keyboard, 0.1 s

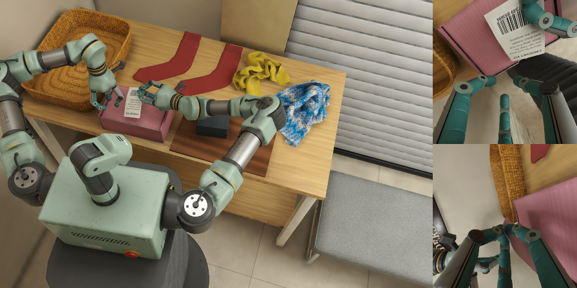R -229 1153 859, -83 27 48, -14 74 -65, 0, tips 0 -6 147, 7 5 147, -6 4 146. L -337 1143 798, 6 99 -15, 97 -10 -23, 35, tips 0 25 146, 22 -13 147, -22 -13 146. Base. Camera 2128, 3 87 49, 100 -4 0

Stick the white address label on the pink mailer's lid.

R> f7 w2 L> d11 f4 s3
